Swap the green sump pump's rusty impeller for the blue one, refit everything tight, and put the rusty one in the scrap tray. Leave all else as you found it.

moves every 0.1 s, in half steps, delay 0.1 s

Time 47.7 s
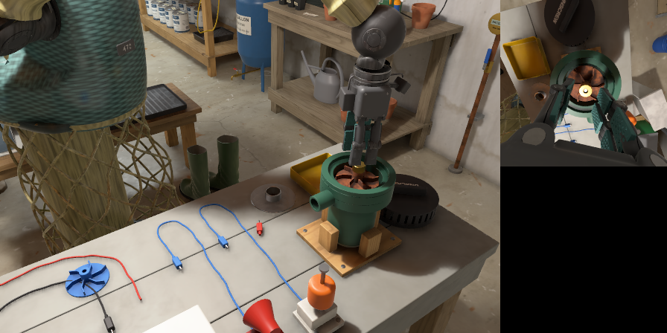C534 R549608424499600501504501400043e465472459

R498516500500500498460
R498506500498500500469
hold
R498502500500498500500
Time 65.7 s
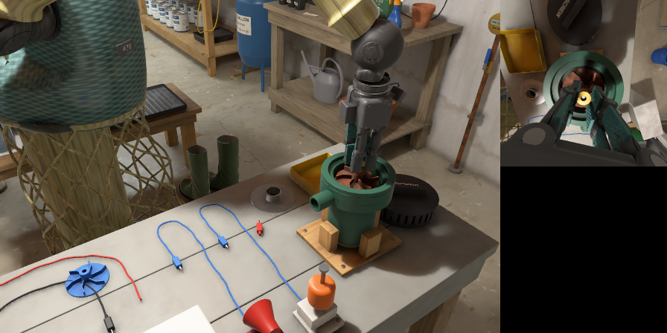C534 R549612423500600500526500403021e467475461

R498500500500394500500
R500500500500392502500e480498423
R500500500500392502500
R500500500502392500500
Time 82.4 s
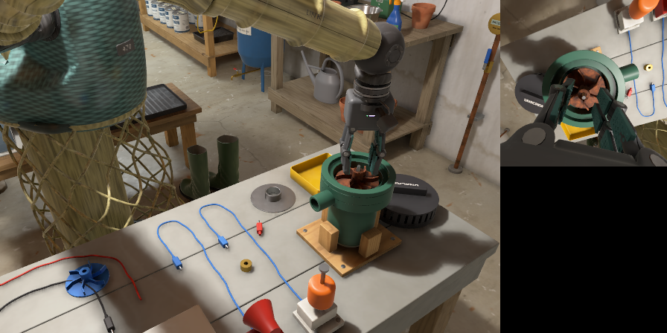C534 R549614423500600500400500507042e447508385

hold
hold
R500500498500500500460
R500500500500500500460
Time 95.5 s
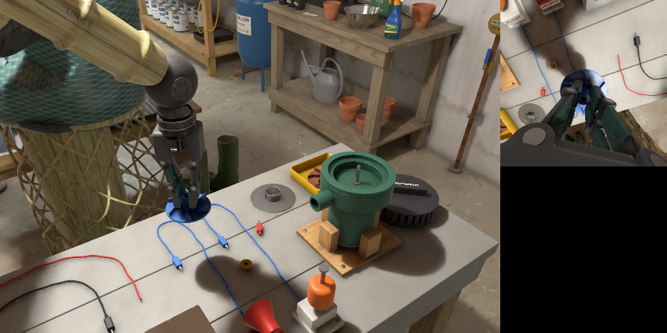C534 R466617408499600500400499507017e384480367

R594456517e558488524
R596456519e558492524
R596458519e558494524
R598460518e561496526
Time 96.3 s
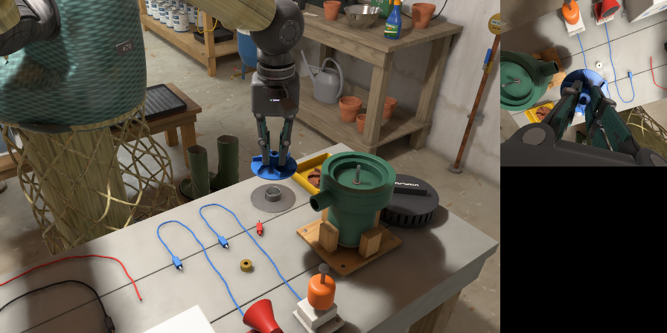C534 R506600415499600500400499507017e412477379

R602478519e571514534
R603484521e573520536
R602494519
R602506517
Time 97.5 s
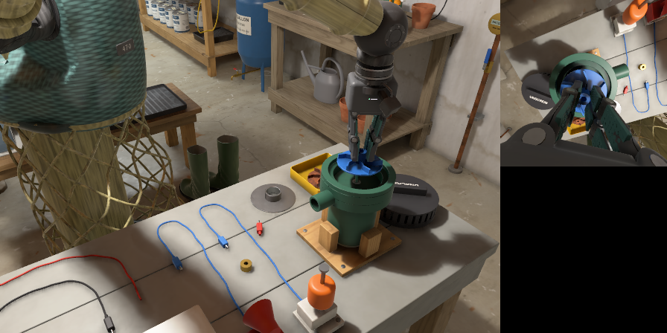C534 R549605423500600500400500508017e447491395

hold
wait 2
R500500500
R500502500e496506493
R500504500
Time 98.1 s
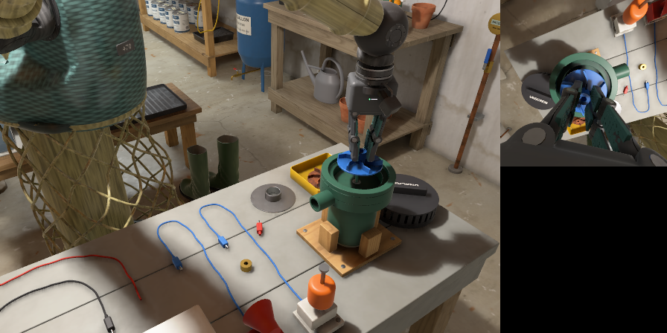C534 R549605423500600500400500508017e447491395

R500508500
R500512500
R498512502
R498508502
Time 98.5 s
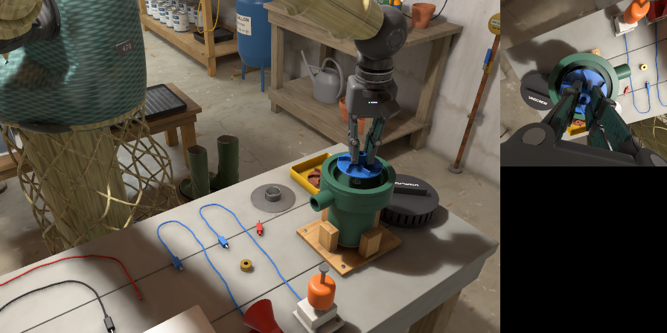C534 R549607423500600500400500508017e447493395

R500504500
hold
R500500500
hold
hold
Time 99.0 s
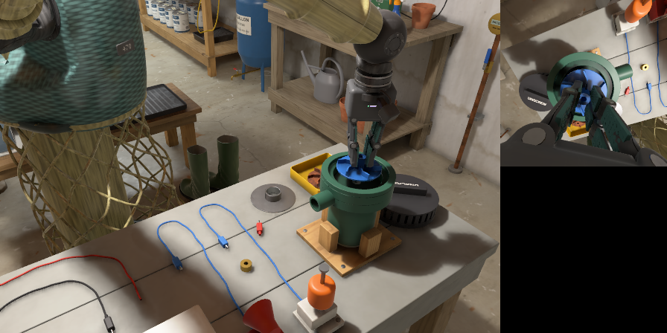C534 R549608423500600500400500508017e448493395

R500510500
R500522500
R500532500
R500532500
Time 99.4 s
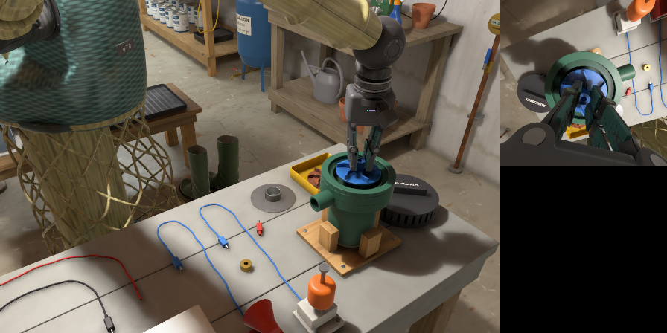C534 R549611423500600500400500508017e449495395

R500528500
R500522500
hold
hold
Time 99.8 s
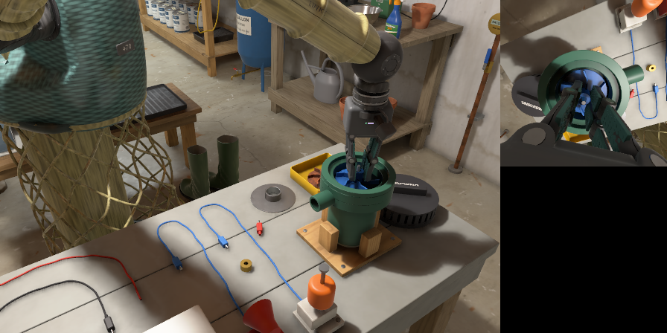C534 R549617423500600500400500508017e451497395

R500504500500500500522
hold
hold
hold
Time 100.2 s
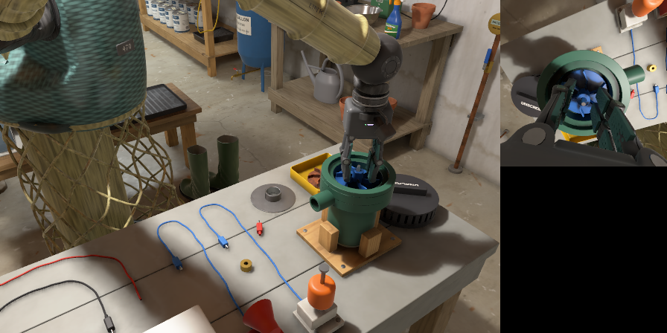C534 R549618423500600500400500508040e451498395

hold
hold
hold
R500484500
R498464500
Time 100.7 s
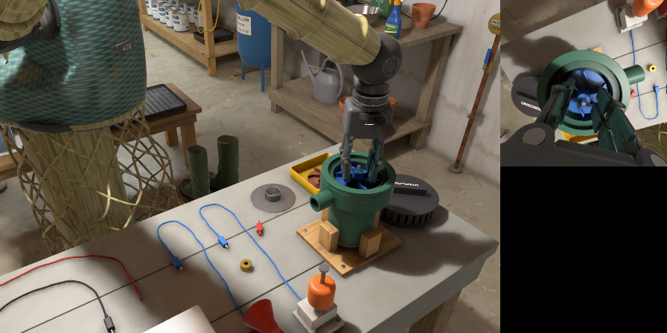C534 R549617423500600500400500508039e451498395

R496438501e478474494
R489424498500500500506
R465430489
R436448479500500500507
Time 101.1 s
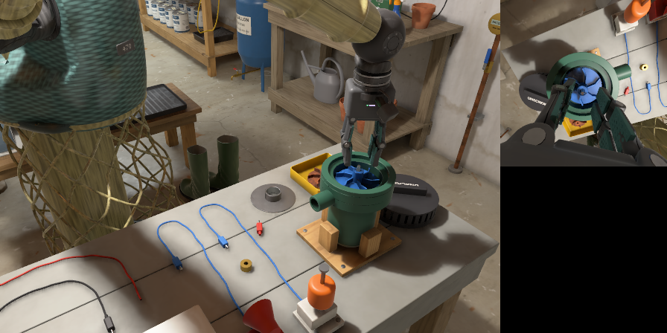C534 R548606423500600500400500507043e446492394

R414472471
R405494467500502500505e423474455
R405514467
R409528466500500502505
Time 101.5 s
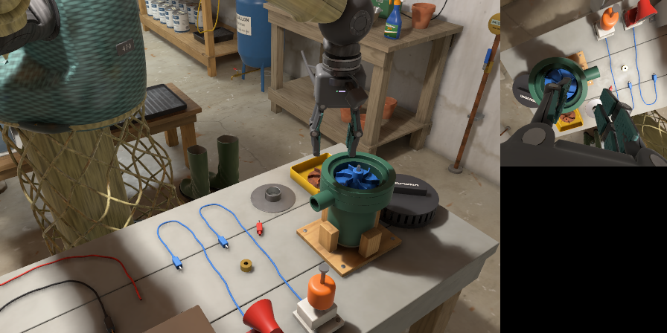C534 R531599417501600500400501508055e430483387

R412540470
R415548473500502502500
R419558474e456514466
R427566475
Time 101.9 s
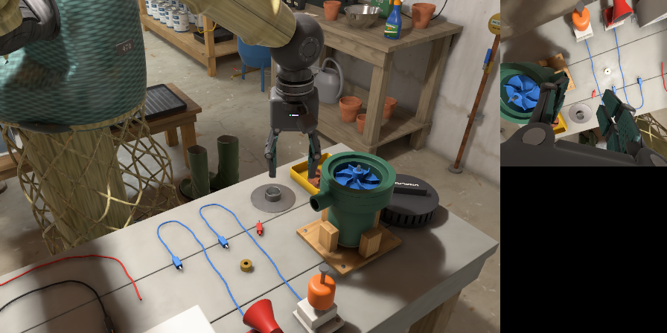C534 R511607410501600500400501509060e417481379

R438576476
R447582481
R456590487e510534481
R465594491500502500500e521542483
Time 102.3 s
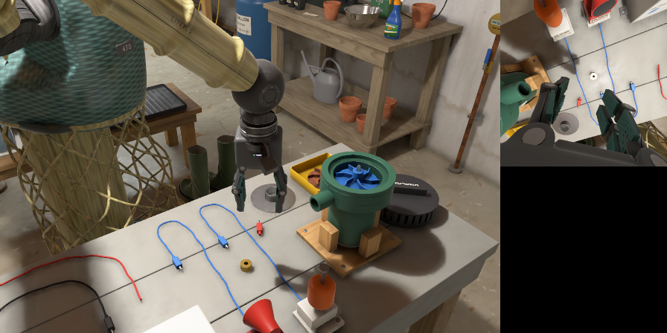C534 R498621406500600500400500509060e413486373

R476594493e531542491
R483586495e534542497
R489564498e528532498
R494540499e520520500
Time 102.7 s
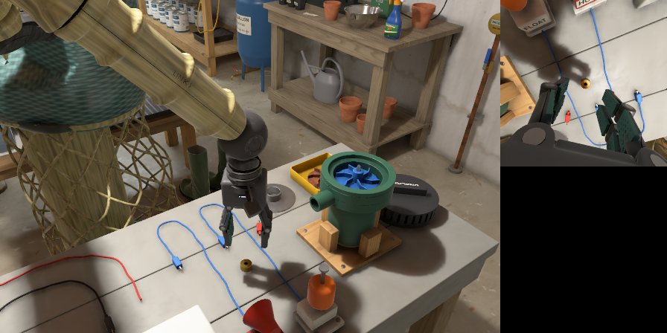C534 R491644403500600500401500510060e419496371

R498518498e510510500
hold
R500498502
hold
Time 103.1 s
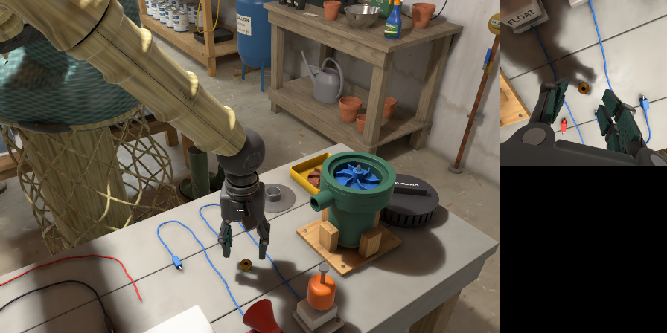C534 R490650403500600500401500510060e421499370

hold
hold
hold
R500516500500500500491
R500534502500500500483
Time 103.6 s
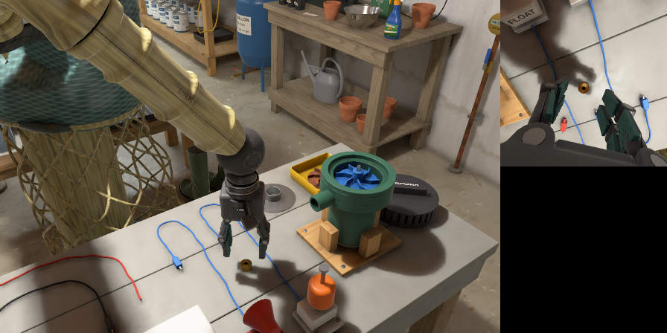C534 R490650403500600500400500510060e422499371

R500548502
R500550502e527532502
R500538500e518528500
R498522500e510516500
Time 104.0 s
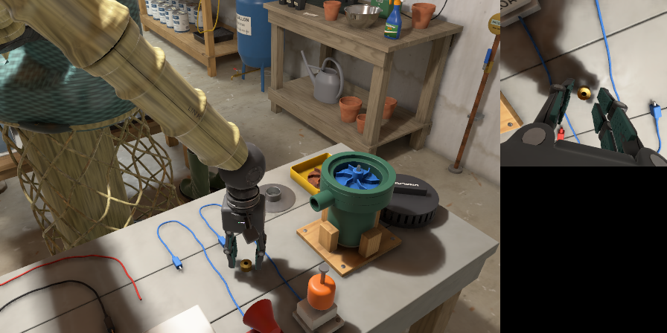C534 R490659403500600500400500510043e427504371

R498508500
R500502502
hold
R500500500500500500460
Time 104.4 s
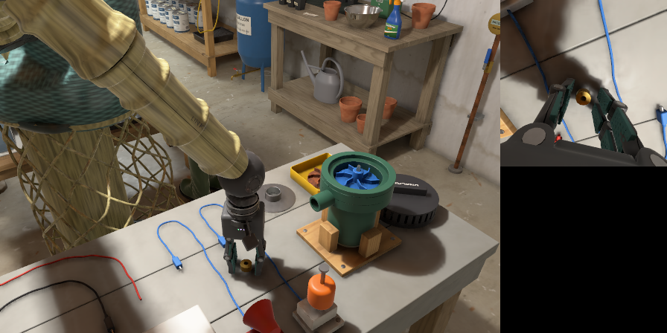C534 R490662403500600500401500510043e428506371

R500500500500500500460
R500498500500500500460
hold
hold
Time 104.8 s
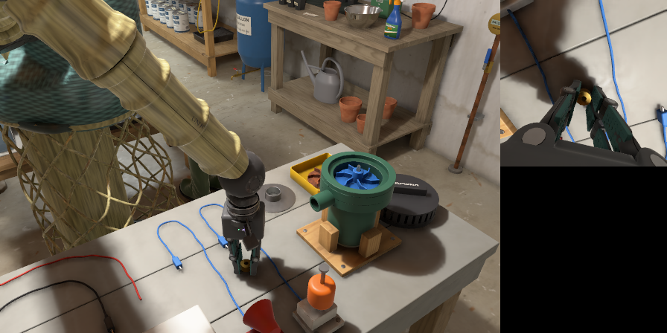C534 R490662403500600500400500510021e428506371

hold
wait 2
R500484502
R500466502500498500500
R502440508500486500500e471468498
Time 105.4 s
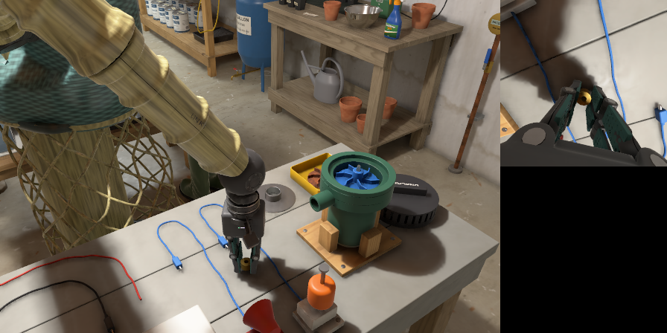C534 R490660403500600500400500510021e428505371

R508420517500472500500e462460496
R517408523500460500500e465460499
R524406528498452502500e470464502
R534408527498446502500
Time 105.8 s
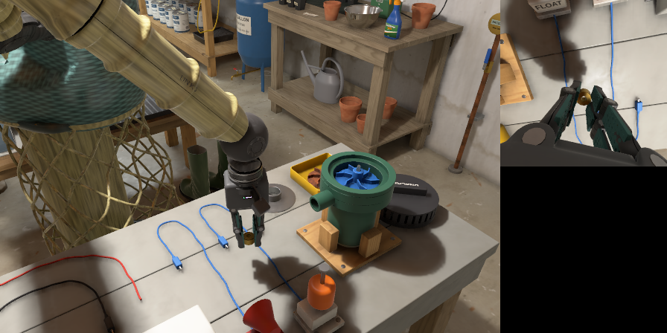C534 R493642407501600500401501486021e420497371

R543412528500442500500
R549416528502436500500
R557420527500434500500e500496502
R563426528500432500500e513504503
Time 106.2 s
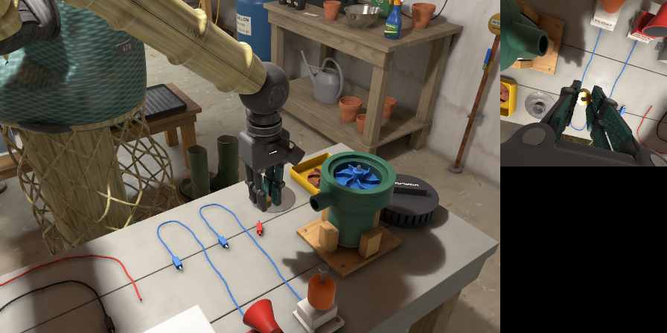C534 R503623413500600500418500443021e417491372

R569430526500430500500e522506510
R576436523500430500500e532508514
R580442522500432500500e540514516
R586450521500436500500e547518519
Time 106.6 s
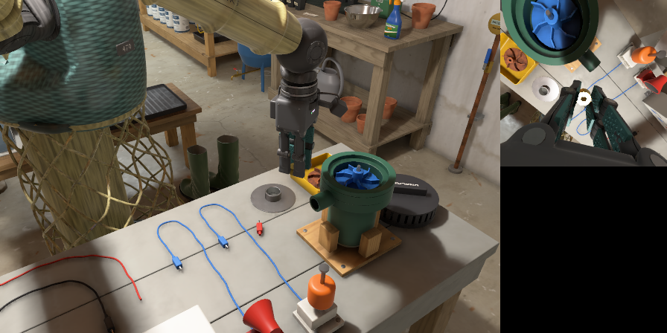C534 R518607418500600500458500409021e421492374

R590460520500438500500
R595474517500444500500
R595490515500450498500
R580516512500458498500
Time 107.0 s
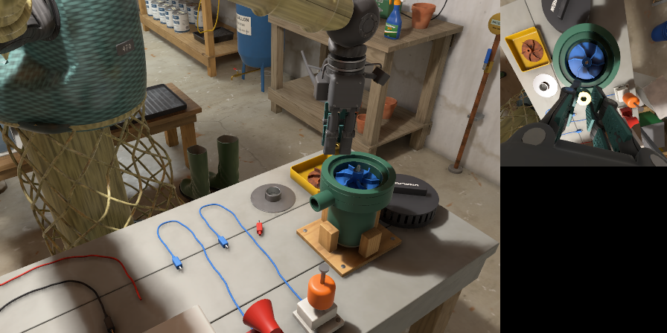C534 R539600422499600500502500400021e434497380

R559538508500468498500
R531542504500482498500e528538504
R508534500500492498500
R498518498
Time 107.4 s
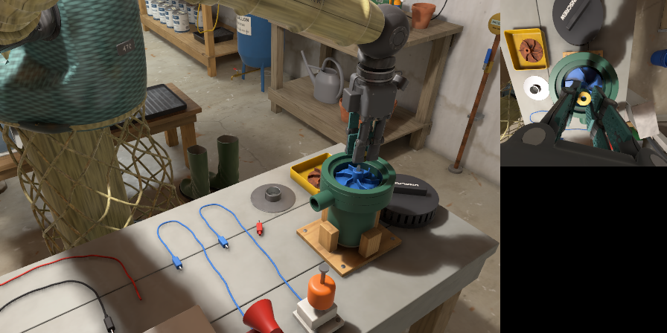C534 R550607423499600500522500403021e445506384

hold
hold
R500500502
hold
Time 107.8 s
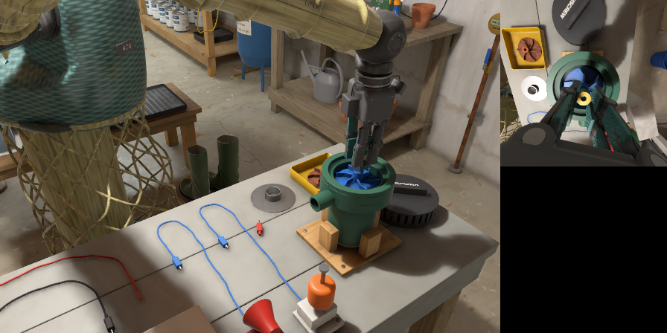C534 R549608423500600500523500403021e445507384

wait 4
R498500502
hold
hold
hold
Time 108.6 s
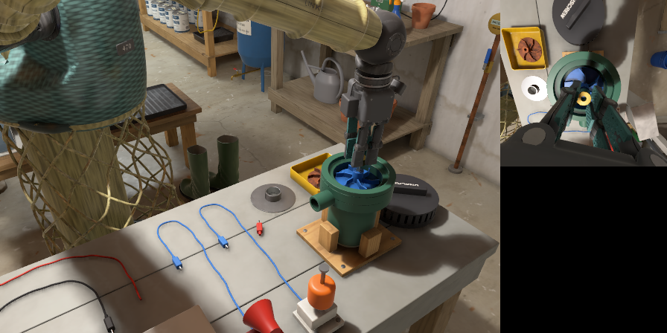C534 R549609423500600500523500403021e445507384

R500502500
R500506502
R500512502
R500514500
R498512500
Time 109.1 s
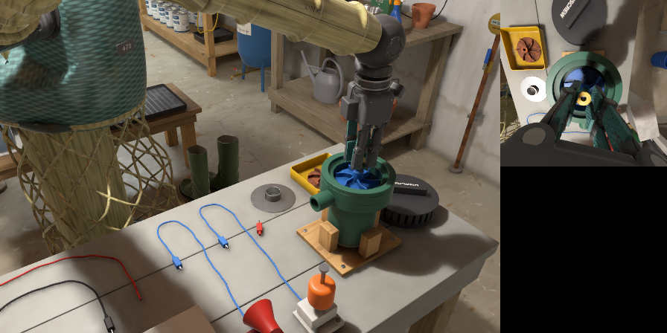C534 R549610424500600500523500403021e446507384

R498508500
hold
hold
R498502502500532500500
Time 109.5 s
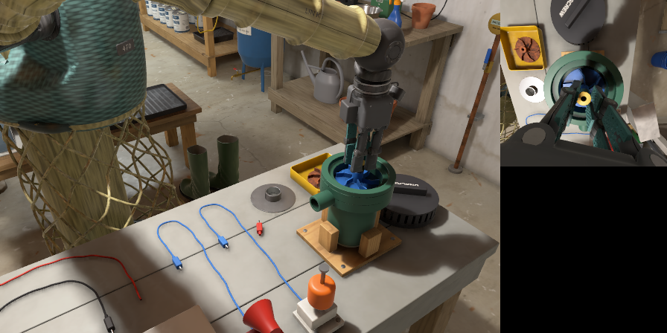C534 R549612423500600500523500403021e446508384

R498502502500564500500
R498502502500586500500e505480515
R498502502500598500500
R498502502500606500500
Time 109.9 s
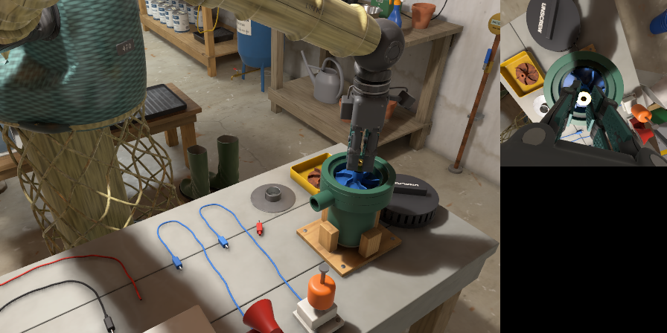C534 R549612423500600500472500404021e446505386

R498502502500610500500e510468529
R498502502500610500500
R498502500500608500500
R498502500500608500500e512464538
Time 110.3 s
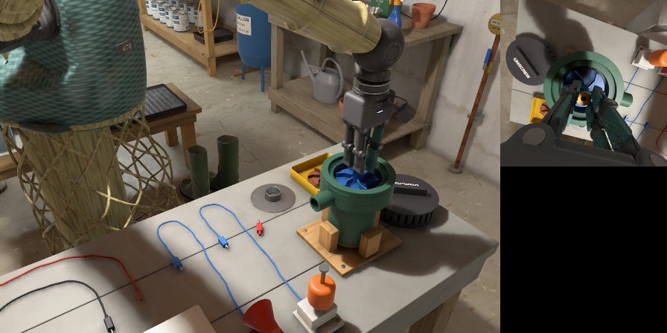C534 R549612423500600500416500446021e448497392

R498502502500610500500
R498502502500612500500
R498502502500610500500e514466546
R498502500500608500500
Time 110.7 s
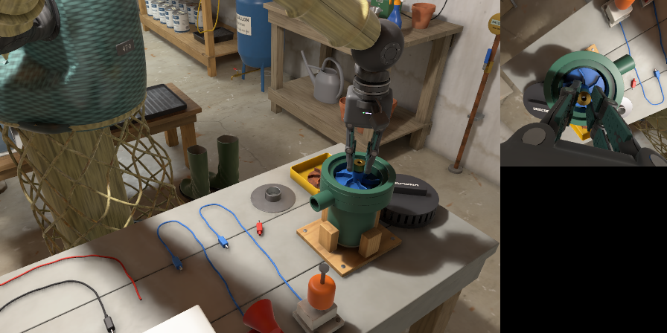C534 R549612423500600500407500536021e451489402

R498502500500610500500
R498502500500610502500
R500502502500610502500e519472561
R500502502500610502500
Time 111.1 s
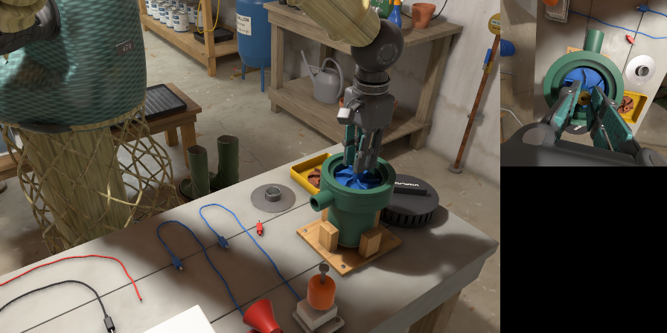C534 R549612423501600501464500593021e454482413

R498502500500608502500
R498502500500608500500
R498502500500610500500e520482567
R498502500500610502500
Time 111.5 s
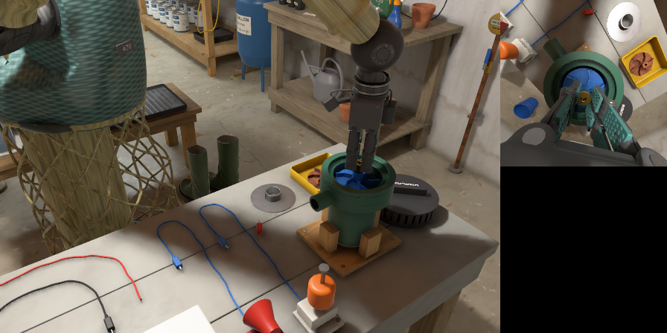C534 R549612423501600501545499589021e458476428

R498500500500608502500
R498500500498608502500
R498500500498608500500
R498500500500610500500e519502572
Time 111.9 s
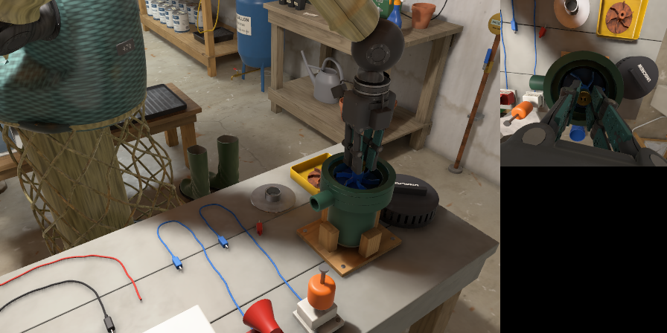C534 R549612423500600501597499526021e462474443

R498500500500608502500
R498500500498602502500
R500500500498594502500e517510560
R500500500500592500500e511506532
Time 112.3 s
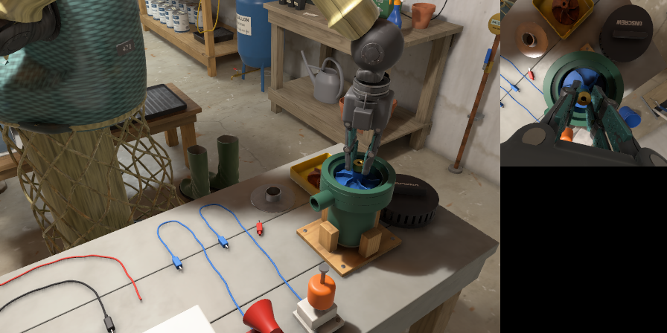C534 R549612423500600500586500449021e466474459

R500500500500590500500e502502512
R498500500500588500500e500502500
R498500500500582500500e498498490
R500500500500568500500e501500494
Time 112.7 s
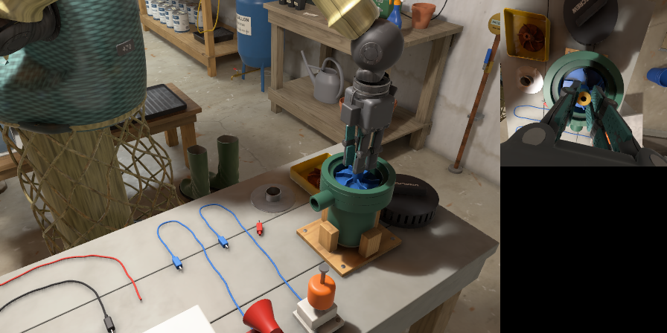C534 R549612423500600500534500406021e467475463

R500500500500540500500
hold
hold
R500500500500500500516
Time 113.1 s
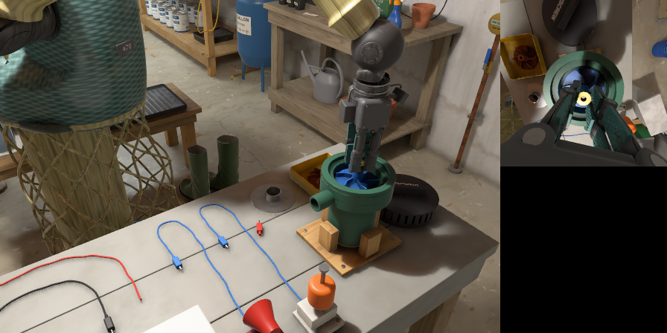C534 R549612423500600500510500401021e467475463

hold
hold
hold
hold
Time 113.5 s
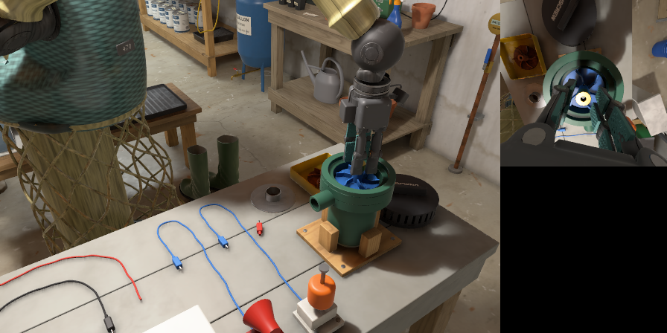C534 R549612423500600500510500400037e467475463

R498500500500476500500
R498500500500438500500
R500498500500410500500
R500500500500398500500e481494428
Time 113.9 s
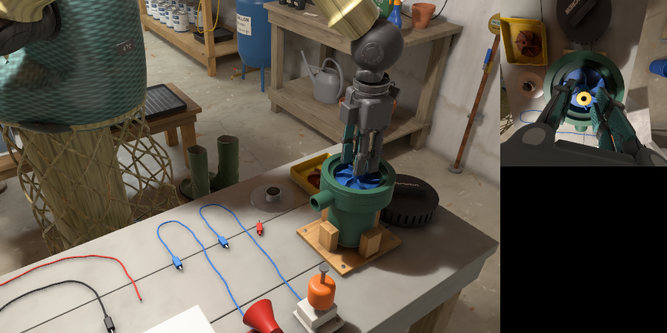C534 R549612423500600500540500408037e466475459

R500500500500392500500
R500500500500392500500
R500498500500392500500e480504425
R500498502500392500500
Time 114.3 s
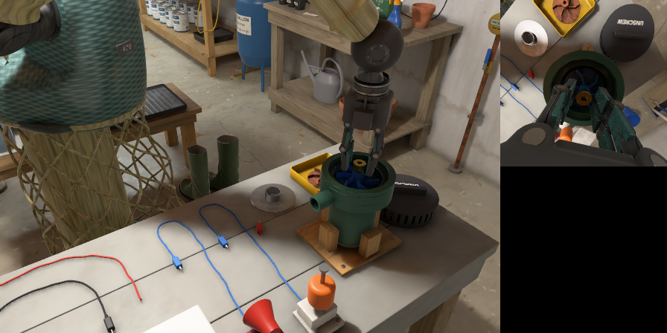C534 R549612423500600500594500467037e462474444

R500498500500392500500
R500500500500392502500e480518426
R500500500500392502500
R500500500500392500500
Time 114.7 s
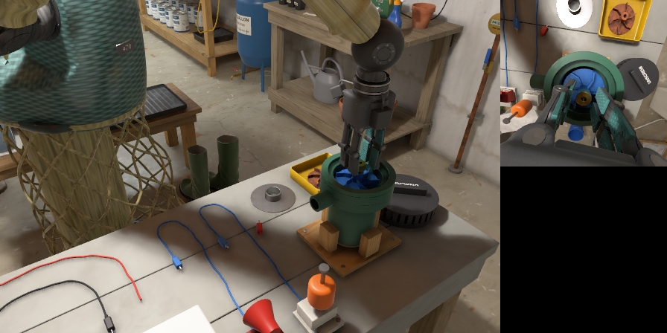C534 R549612424500600500588500548037e458476428

R498500500500392500500e482526432
R498500502500390500500
R500500500500392500500
R500500500500392500500e483536440
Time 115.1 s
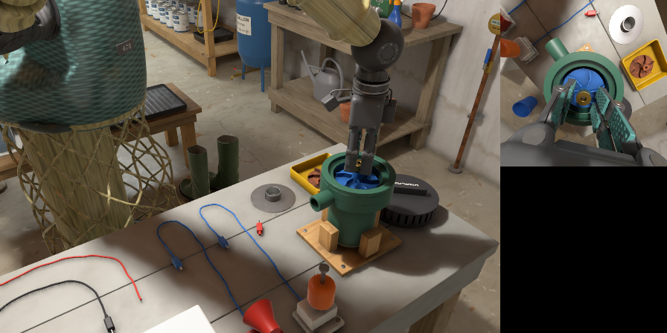C534 R549612423500600500523500597037e454482413

R500498502500392500500
R500500500500392500500
R500500500500392500500e488540451
R500502502500392500500
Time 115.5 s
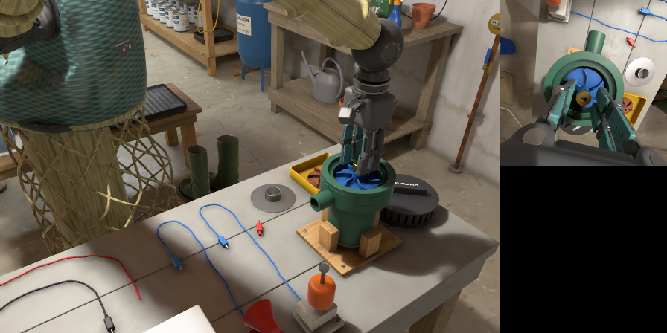C534 R549612423500600500443500582037e451489401

R500500500500392500500
R498500500500390500500e490538461
R500500502500392500500
R500500500500396500500e491538469
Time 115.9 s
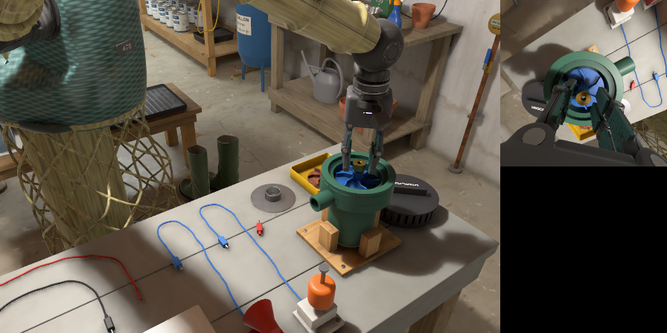C534 R549612423500600500401500513037e448498392

R500500502500396500500
R500500502500396500500e493534475
R498498502500396500500
R500500500500396500500e493530479
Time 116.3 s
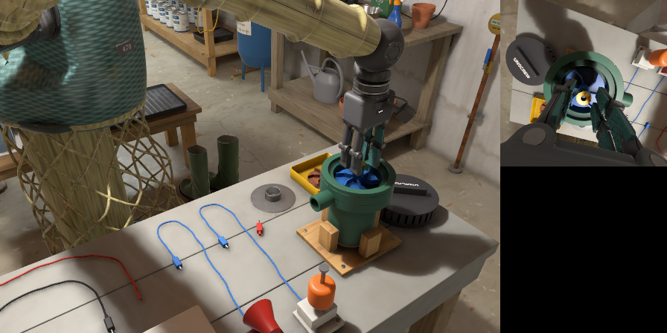C534 R549612423500600500421500438037e446505386

R500500500500396500500
R500500500500396500500e496530482
R500500502500404500500e492548473
R498500502500422500500e492554473
